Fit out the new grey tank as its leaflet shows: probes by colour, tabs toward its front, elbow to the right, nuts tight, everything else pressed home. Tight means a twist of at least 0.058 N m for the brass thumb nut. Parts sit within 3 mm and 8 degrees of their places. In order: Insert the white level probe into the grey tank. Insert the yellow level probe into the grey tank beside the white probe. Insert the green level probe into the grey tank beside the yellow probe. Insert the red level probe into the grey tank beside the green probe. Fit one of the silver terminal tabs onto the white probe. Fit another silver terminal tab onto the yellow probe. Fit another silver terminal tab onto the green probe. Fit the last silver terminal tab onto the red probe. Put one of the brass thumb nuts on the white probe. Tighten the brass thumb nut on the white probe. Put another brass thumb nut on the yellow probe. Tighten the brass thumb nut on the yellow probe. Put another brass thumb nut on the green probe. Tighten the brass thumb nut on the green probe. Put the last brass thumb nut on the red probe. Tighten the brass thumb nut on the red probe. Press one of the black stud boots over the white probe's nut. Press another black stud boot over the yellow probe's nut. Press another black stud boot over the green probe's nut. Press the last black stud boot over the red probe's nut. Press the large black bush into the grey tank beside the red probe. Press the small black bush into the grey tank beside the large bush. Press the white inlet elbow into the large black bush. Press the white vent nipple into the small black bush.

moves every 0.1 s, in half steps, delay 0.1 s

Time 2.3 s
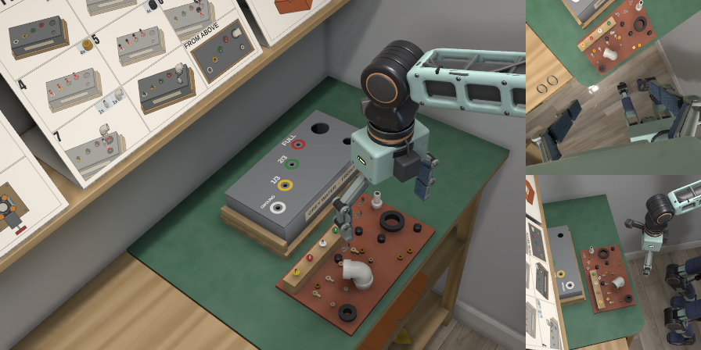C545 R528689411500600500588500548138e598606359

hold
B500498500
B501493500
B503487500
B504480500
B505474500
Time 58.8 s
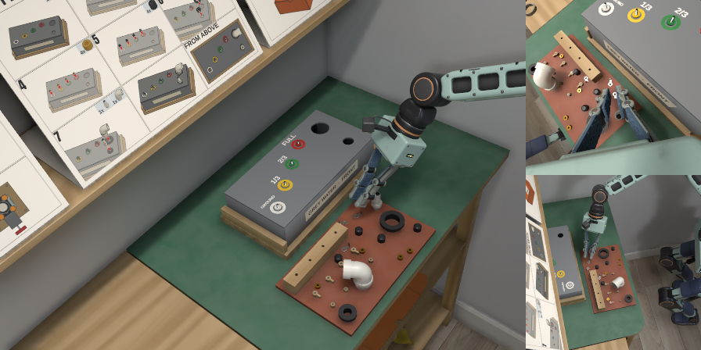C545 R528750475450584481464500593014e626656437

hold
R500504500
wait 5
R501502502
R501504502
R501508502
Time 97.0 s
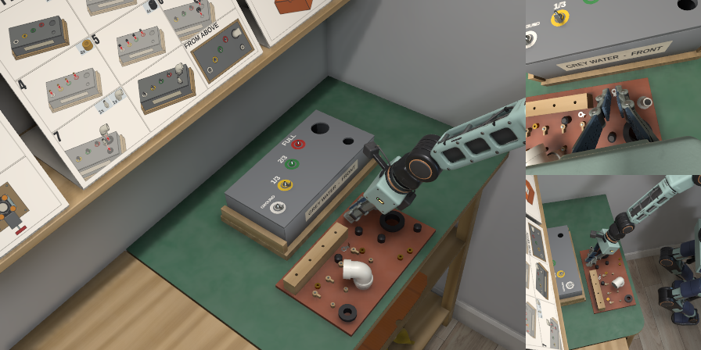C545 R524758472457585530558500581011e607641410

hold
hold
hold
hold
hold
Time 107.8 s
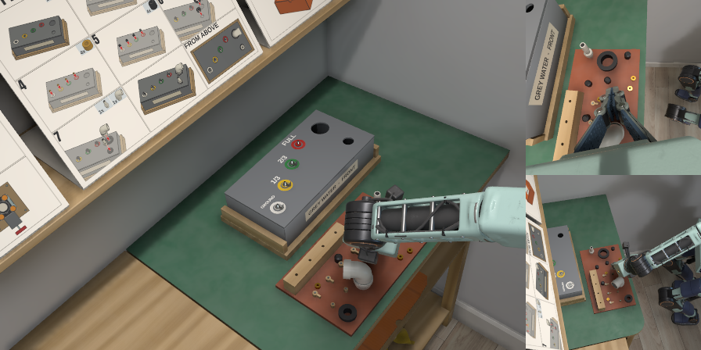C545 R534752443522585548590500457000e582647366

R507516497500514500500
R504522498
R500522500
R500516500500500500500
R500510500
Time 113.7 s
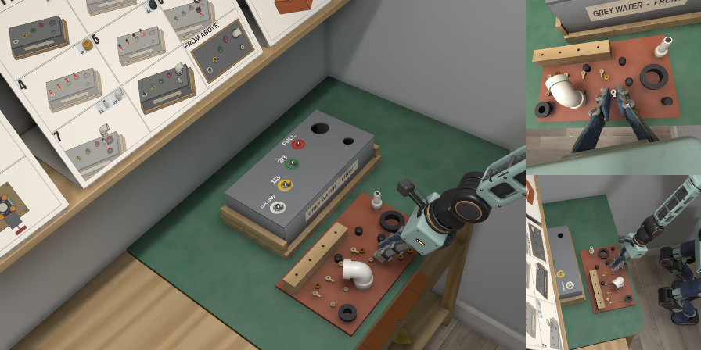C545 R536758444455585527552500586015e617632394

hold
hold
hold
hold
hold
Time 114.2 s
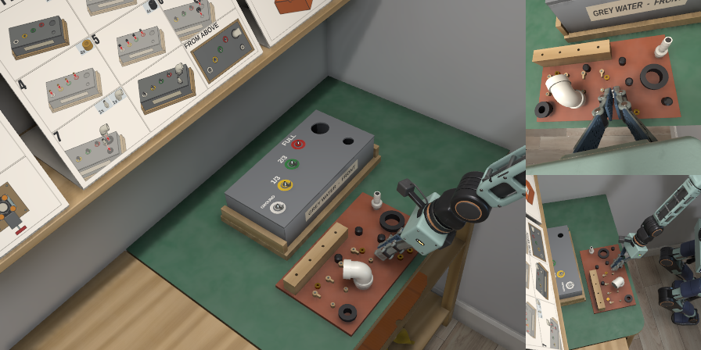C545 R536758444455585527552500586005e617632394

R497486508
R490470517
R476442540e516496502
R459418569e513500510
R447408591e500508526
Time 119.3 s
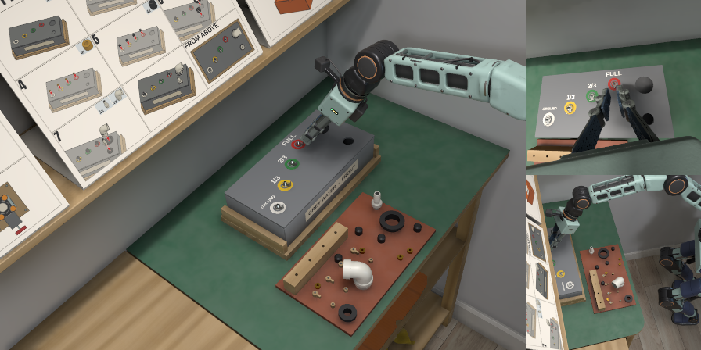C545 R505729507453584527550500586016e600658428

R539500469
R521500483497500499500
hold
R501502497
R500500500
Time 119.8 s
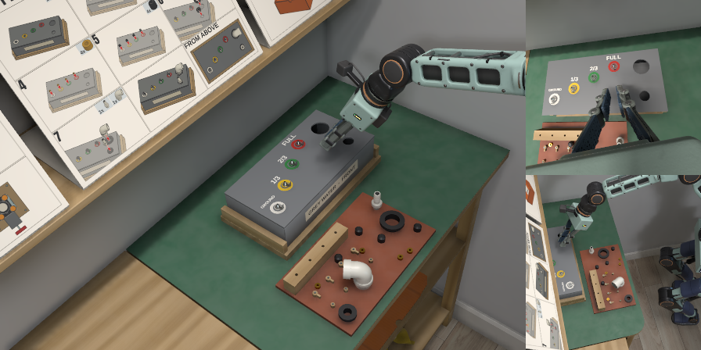C545 R513727499453585526550501586016e608649422

hold
hold
R504500498 B501500500
R507500495 B504501500
R511500491 B507502500
R514500488 B509504500
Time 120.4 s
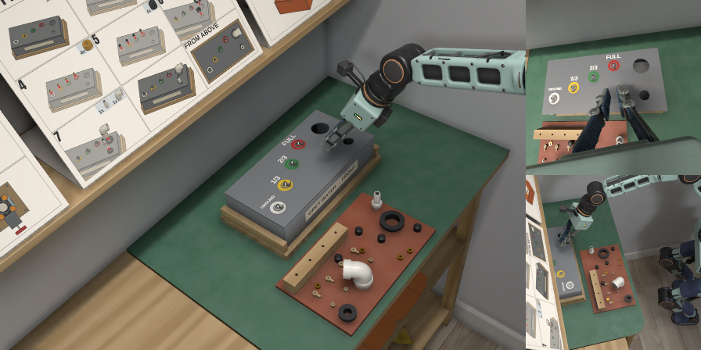C545 R514727499454585526550501586016e608648422

R520500485 B511504500
R521500483 B512505500
R522500484 B513505500
R523500482 B514506500
R523500482 B514505500
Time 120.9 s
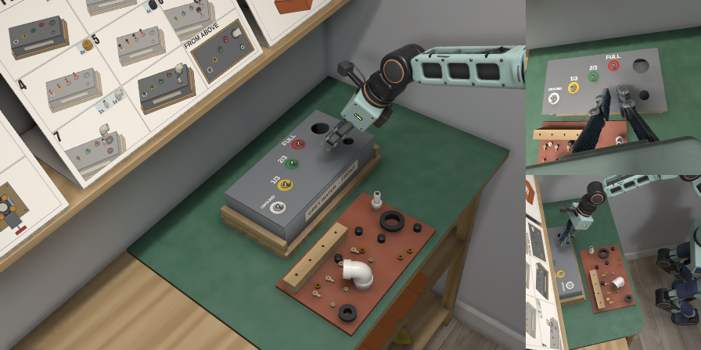C545 R514727499454585526550501587016e607644422

R519500483 B512505500
R518500486 B511504500
R516500487 B509504500
R511500491 B507503500
R508500492 B504502500
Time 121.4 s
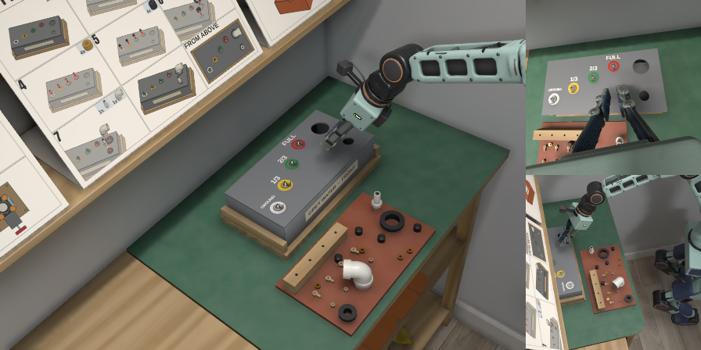C545 R514727499454585526550501587016e606640423

hold
hold
hold
hold
R504500494500498500500
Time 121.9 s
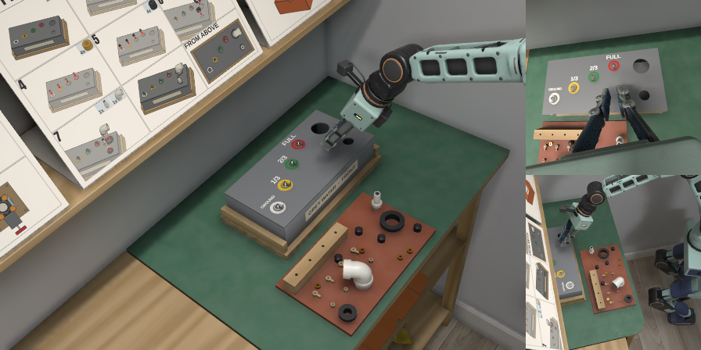C545 R514727499454585526550501587016e606640423

R510500483500494500500
R524500458500486500500
R536500431500478500500
R549498410500472500500
R557498398500468500500
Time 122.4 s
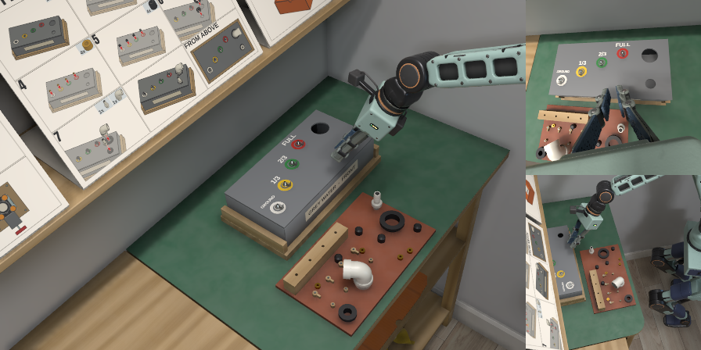C545 R520727488451584520539500592016e612636418

R561500392499466498500
R560506389497466499500
R560524389497464499500
R558544394497464499500
R553566402497468499500
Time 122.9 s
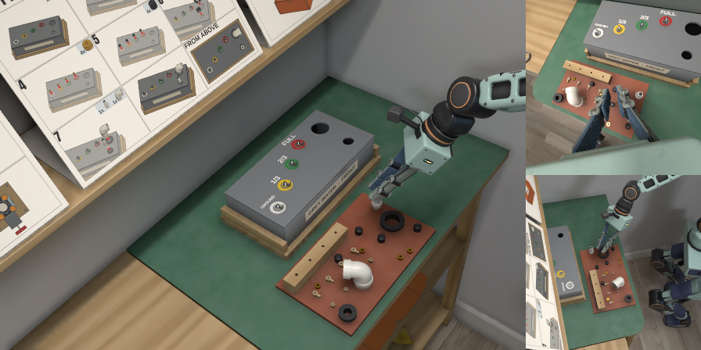C545 R536731458447584505508500600016e623628399

R544582419497474499500
R530586447497482499500
R514578472499490498500
R506556489
R503532497
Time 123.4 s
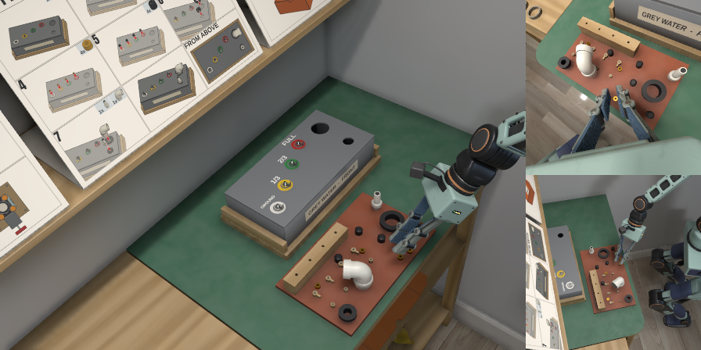C545 R544751443446584495491500600016e624629402

R502512499
hold
hold
hold
hold
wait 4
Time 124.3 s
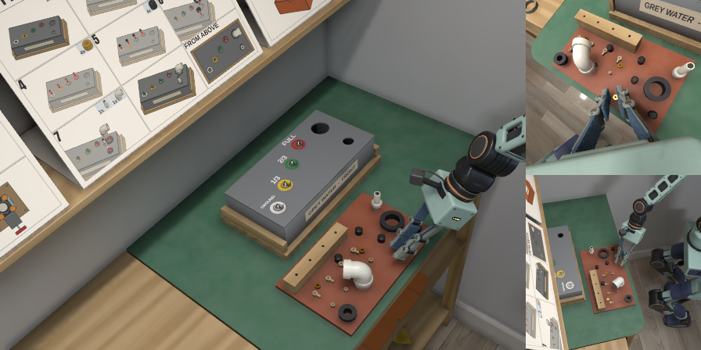C545 R544754443447584495491500600016e625630407

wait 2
R497502499
R497504499
R498508501
R498514501
R498516501
R500514500
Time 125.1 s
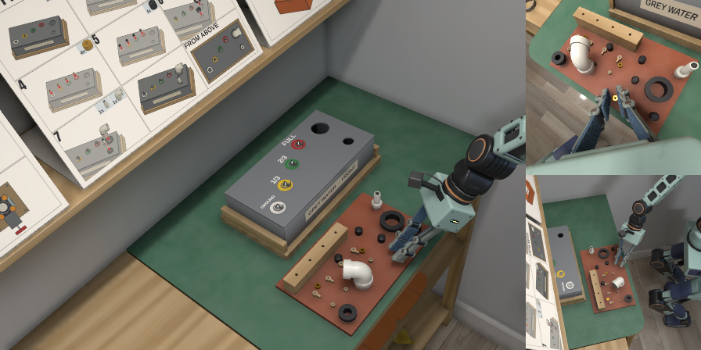C545 R543756443447584495491501600016e625631409

R500510500
R500506500
R500504500
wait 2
R500502500500500500484
hold
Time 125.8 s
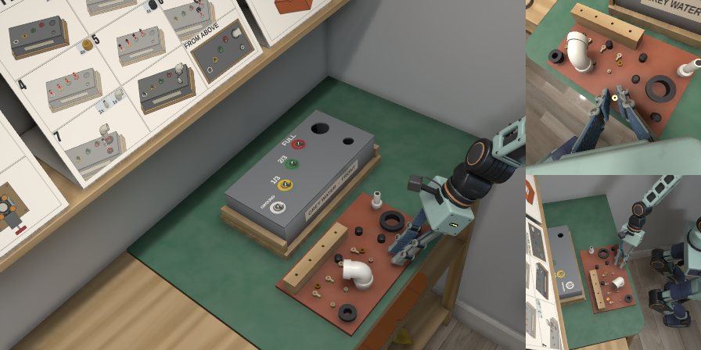C545 R543758443447584495491500600016e625632412

hold
hold
hold
hold
hold
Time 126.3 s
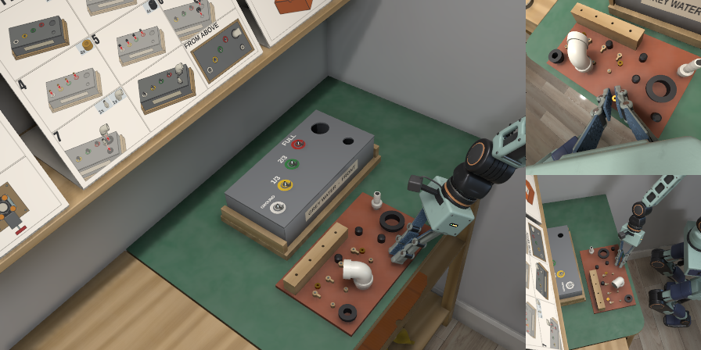C545 R543758443446584495491501600010e625632412

hold
R493486503500502500500
R480470508500504500500
R451440518500508500500
R423416528500512500500
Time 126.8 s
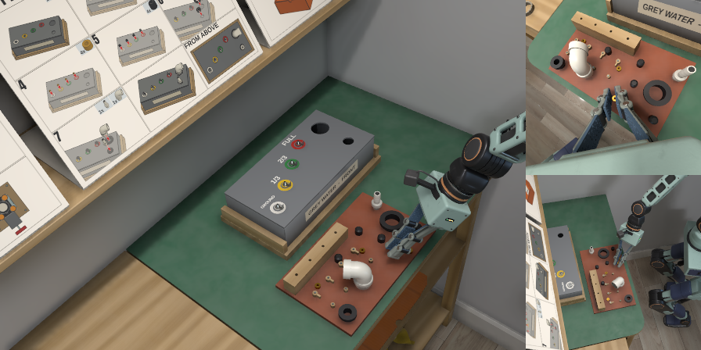C545 R540754444447584496493501600010e624631409

R400404535500516500500
R385410541501518502500
R379436544499520503500
R379466544499520503500
R379488542501520502500
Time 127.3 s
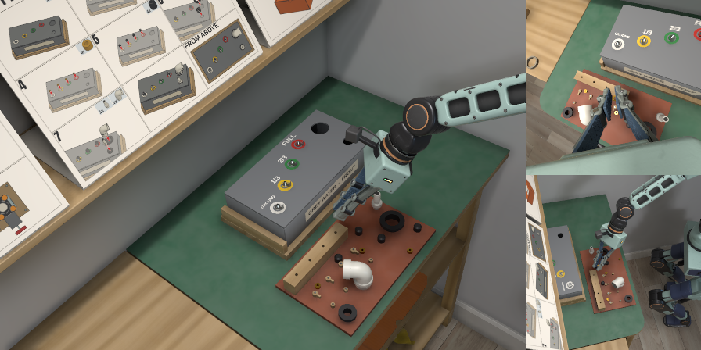C545 R512732455448585503509501600010e614631407

R382498540502520504500
R394500537502518504500
R410500533501516502500
R442502522501512502500
R468504511
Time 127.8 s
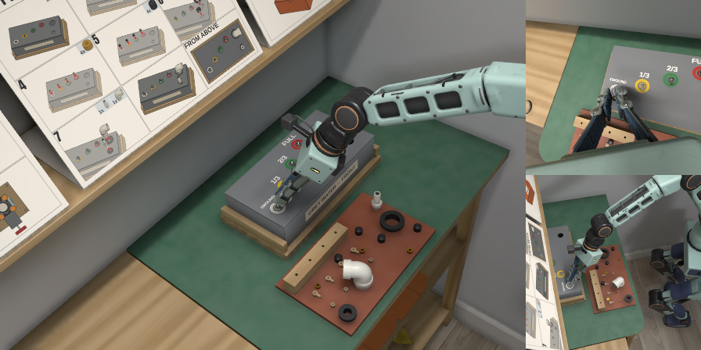C545 R484731465449585512524501597010e594641416

R490508506
R496514502501502502500
R500512500
hold
hold
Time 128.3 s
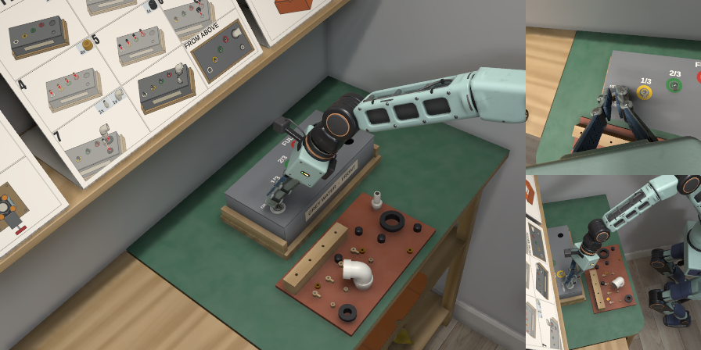C545 R481734466448585514527501596010e590643417

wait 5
R500502500
R500504500
R500504500
R500504500
R500506500
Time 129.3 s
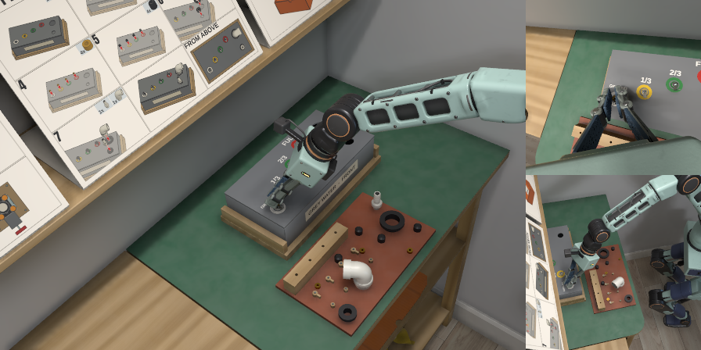C545 R481734466448585514527501596010e590643417

R500506500
hold
hold
hold
hold
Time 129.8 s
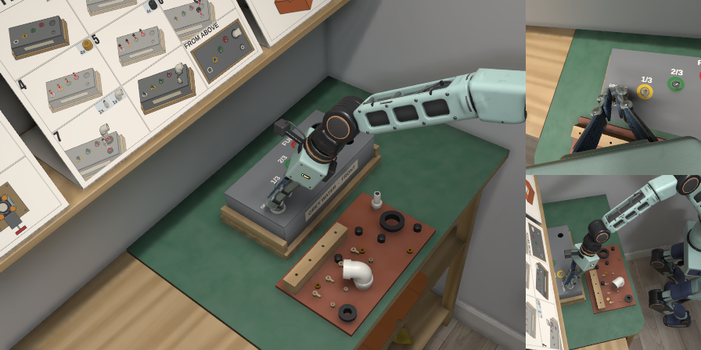C545 R481735466448585513527501596010e589643418

R503500501502512499500
R504500500501528497500
R504502500499552498500
R504502500499570498500
R504502498499582498500
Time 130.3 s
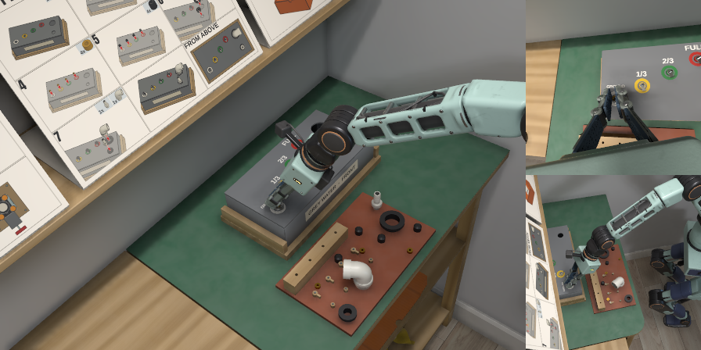C545 R482736466455585527553501585010e585642410

R504502498499586498500
R504500498500586500500
R504500498500584500500
R501500497502568499500
R501500497502546499510
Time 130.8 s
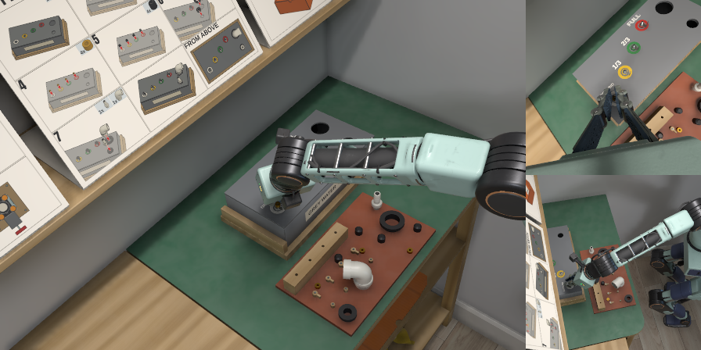C545 R482736466488585551597500524010e567650390

R501500497500516500507
R501500497498488501500
R500500500499460503500
R500500500500438500500
R500500500500422500500
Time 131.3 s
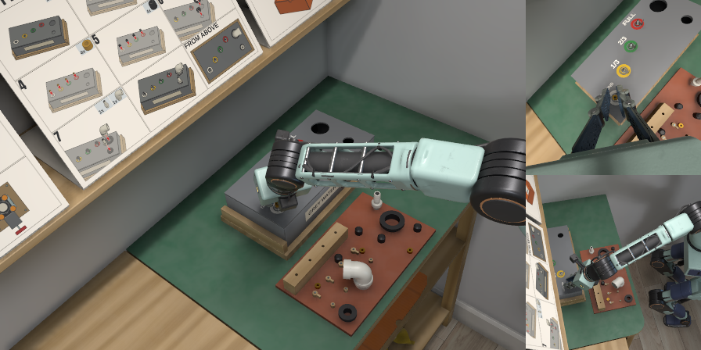C545 R482736466484585550595500530017e565651389

R500502500498414501500
R500500500498414501500
R500498500498416501500
R500498500498418501500
R500498500498420501500
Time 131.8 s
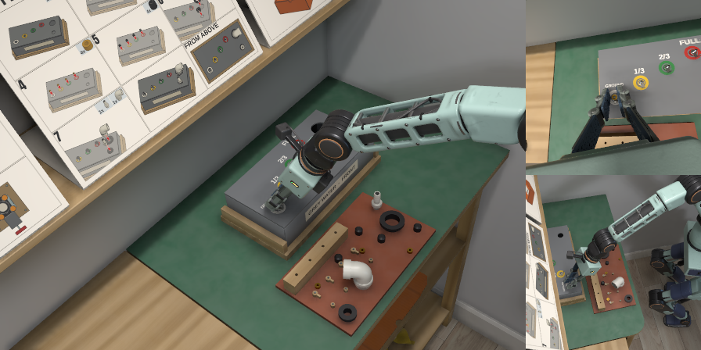C545 R482736465454585524546500589017e584642407

R498498501499424503500
R498498501499440503500
R501498502496460502483
R499500498498488501500
R498502501498514501500
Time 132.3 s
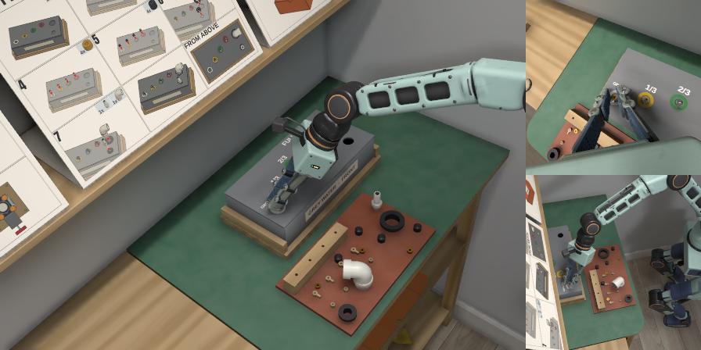C545 R482735466447585497495500600013e593648428

R499504498500542500500
R500504500499564498500
R500504500499576498500
R500504500499580498500
R500504500500582500500
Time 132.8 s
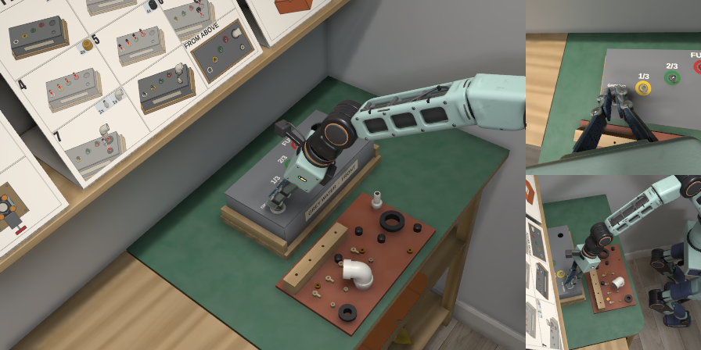C545 R482735466453585523544500590010e587642413

R502504499498586501500
R500504500498588501500
R500502500500588500500
R500502500502580499500
R500502500500558500500
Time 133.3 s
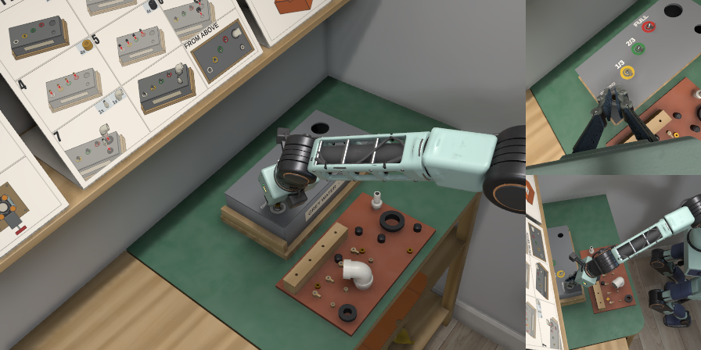C545 R482736466484585550595500532010e569648391

R500502500501538502510
R502502499501510502507
R499502498500484500500
R500498500500456500500
R500500500498434501500
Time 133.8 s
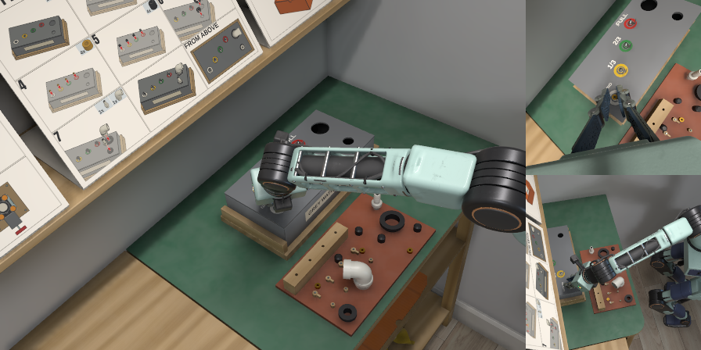C545 R482736465490585551598499520017e562654388

R503500501498420501500
R500500500498412501500
R499500498499412503500
R498498501499416503500
R498498501500418500500
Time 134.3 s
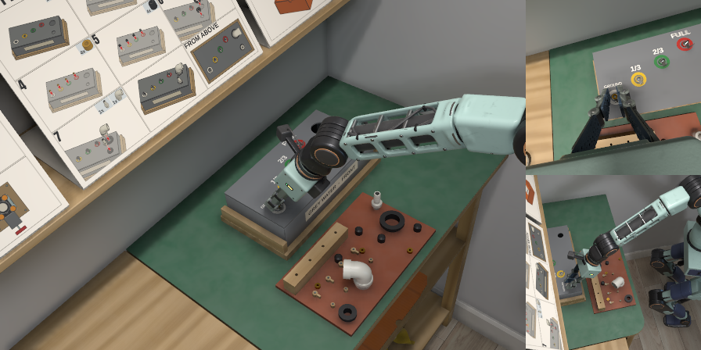C545 R482736465457585530557500582017e581642402

R499498503498422501500
R500498500496426502500
R499496503496444502500
R498498501498464501483
R499500498498492501500
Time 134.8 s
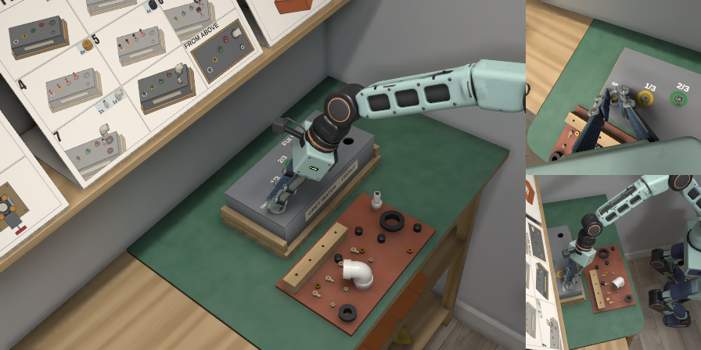C545 R482735466447585499498500600017e592647426

R500502500498520501500
R500502500500548500500
R502504499500566500500
R502504499499576498500
R502504499499580498500
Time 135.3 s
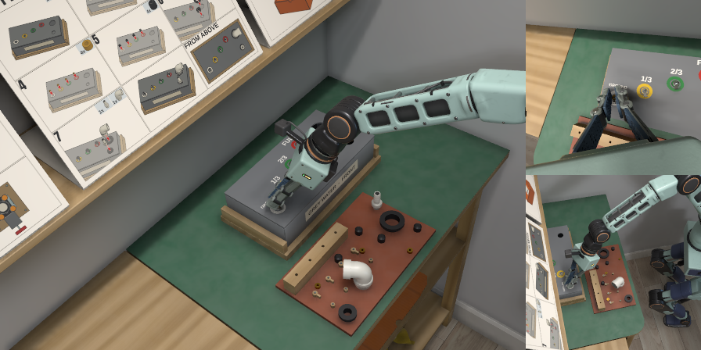C545 R482735466450585517533501594010e589643417

R502504499499582498500
R502504499497588499500
R502502499497590499500
R502502499500586500500
R502502499502574499500
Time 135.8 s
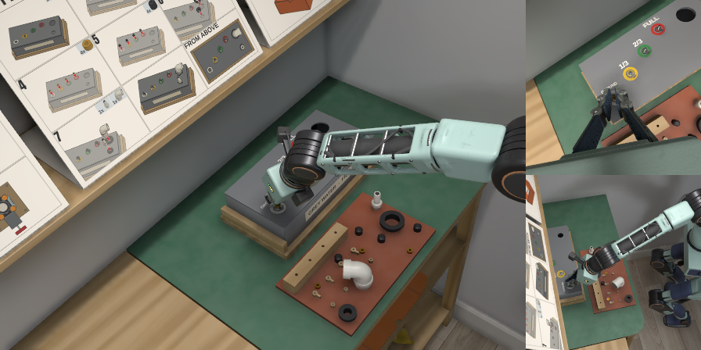C545 R482736466478586547591500542010e572646393

R502502499502556499500
R502502499500532500510
R502502499500504500507
R500502500500476500500
R498498501501450502500
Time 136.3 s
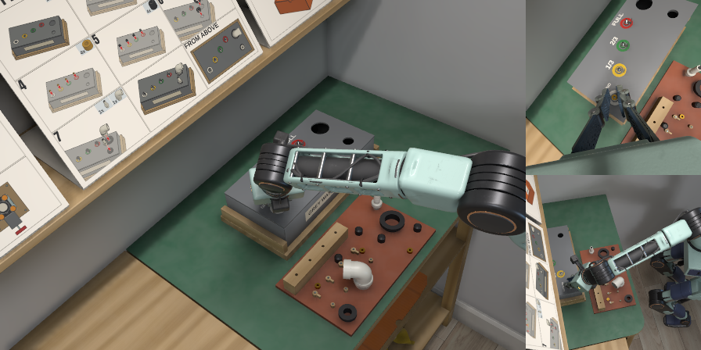C545 R482736465494585552599499513017e561655388

R500498500498430501500
R502500499498418501500
R500500500498412501500
R499500498500414500500
R500498500500418500500
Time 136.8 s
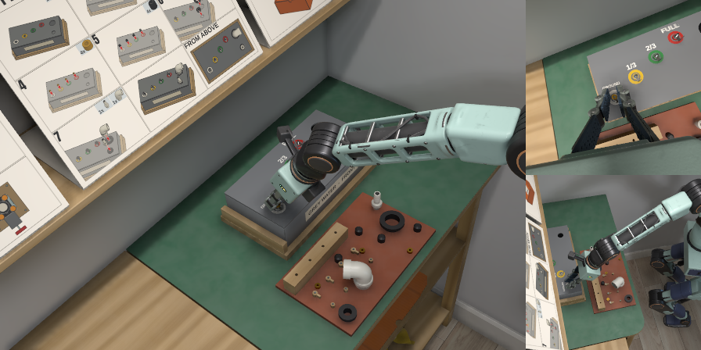C545 R482736465461585535567500574017e578643398

R500500500498420501500
R498498501496422502500
R498498501497428503500
R498496501499446503500
R501498502498466501500
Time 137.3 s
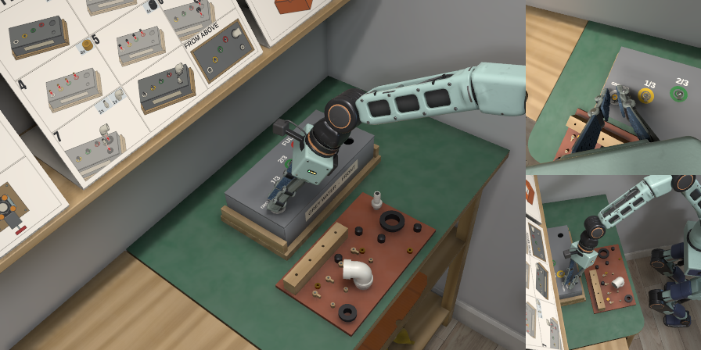C545 R482735465447585502504500600017e591645423

R498500501498486501500
R498502501498496501500
hold
hold
R500500500500512500483
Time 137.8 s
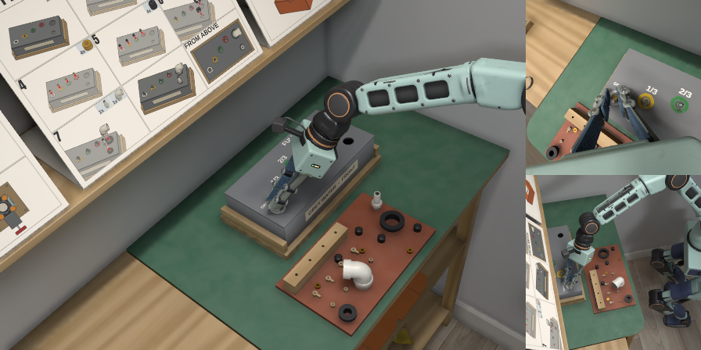C545 R482735466447585496493501600017e593649429

R500502500500526500500
R501502497500548500500
R501502502499568498500
R502502499499576498500
R502502499499580498500
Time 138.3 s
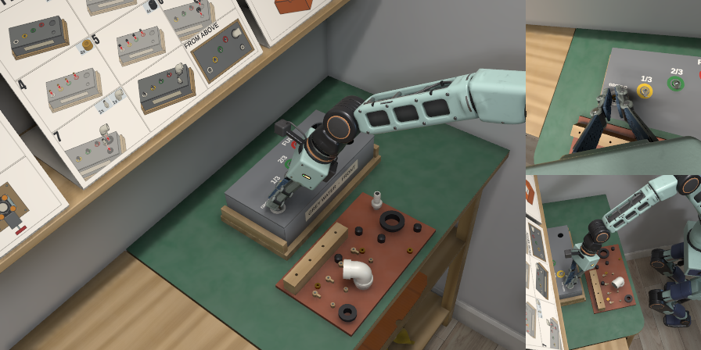C545 R482736466450585517534501594010e589643417

R502502499499582498500
R503502501499586498500
R503502501500588500500
R502500499500586500500
R502500499502574499500
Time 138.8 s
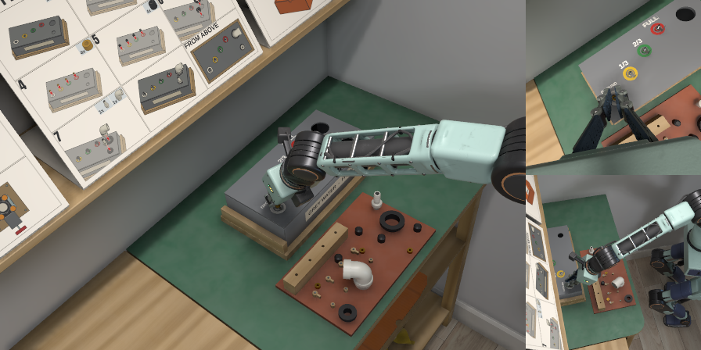C545 R482736466478585547591501542010e572646393

R502500499502554499500
R502500499500532500510
R502500499500504500507
R500500500500476500500
R500500500500450500500
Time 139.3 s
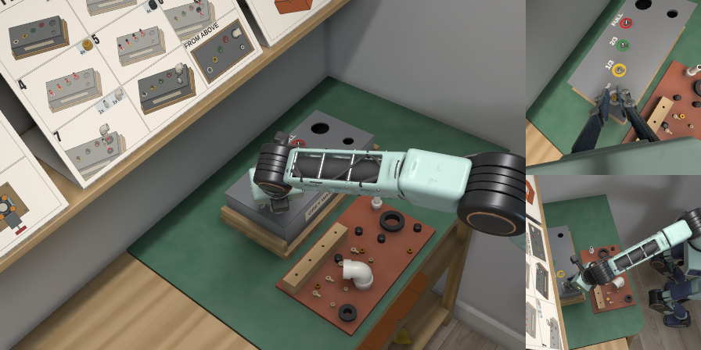C545 R482736465494585552599500513017e561655388

R500500500500432500500
R500500500498418501500
R500500500498412501500
R500498500498414501500
R499498498498416501500
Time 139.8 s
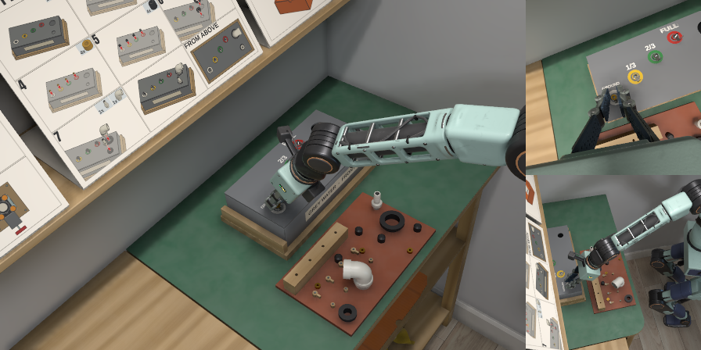C545 R482736465462585535567500574017e577643398

R498498501498420501500
R498498501499422503500
R498498501499430503500
R501498502498446501500
R500500500496470502483
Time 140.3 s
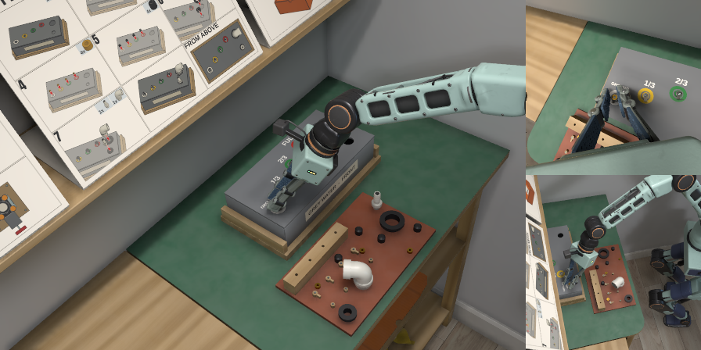C545 R482735466447585503504499600017e591645423

R499500498498498501500
R498502501500524500500
R500502500500552500500
R500502500500570500500
R500502500499578498500
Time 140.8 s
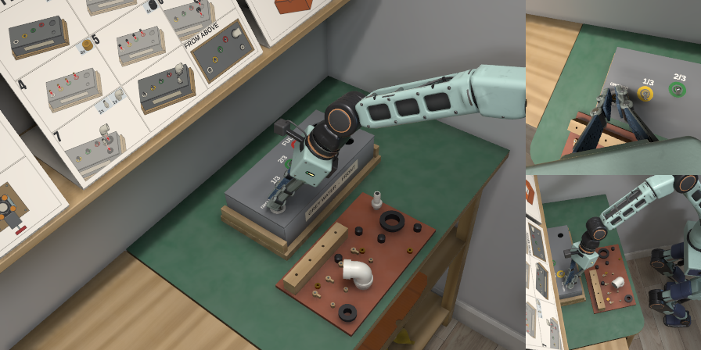C545 R482736465448585512523500597011e591644421

R500502500497580499500
R500502500498584501500
R500502500500586500500
R500502500500588500500
R500500500500584500500
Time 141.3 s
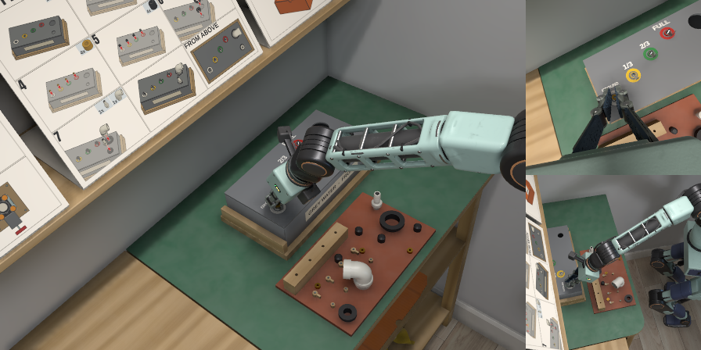C545 R482736466472585544585500553010e575644395

R500500500500572500500
R500500500502550499500
R502500499501526502510
R502500499501498502507
R500500500500472500500
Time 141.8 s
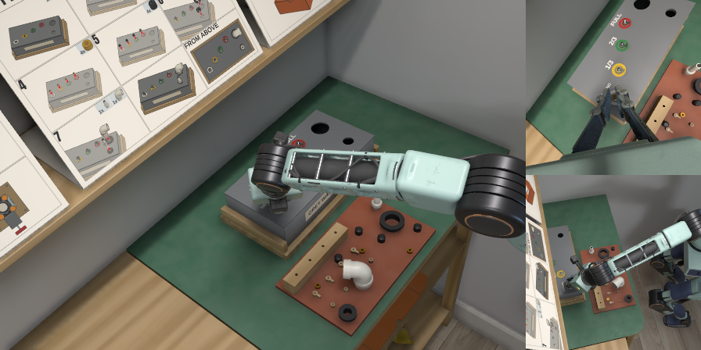C545 R482736465496585552600500508017e560656388

R498500501500446500500
R500500500498428501500
R502500499498416501500
R500500500498412501500
R500500500500414500500
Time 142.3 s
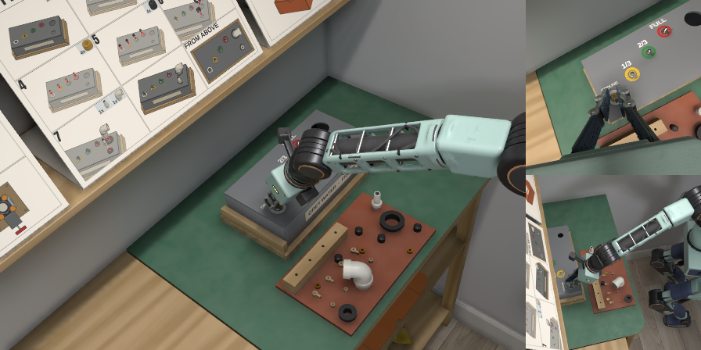C545 R482736465467585540578500563018e574645394

R501498502501416502500
R499498498498420501500
R498498501498420501500
R498498501496432502500
R499498503496450502500
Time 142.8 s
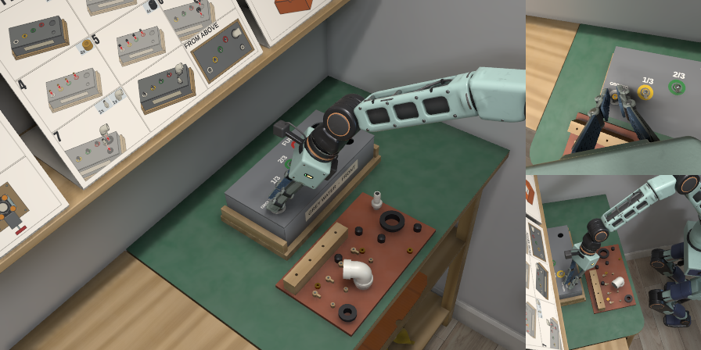C545 R482736465448585507513499599018e590644419

R500498500498476501483
R499500498498504501500
R499502498498530501500
R500504500500556500500
R500504500500572500500
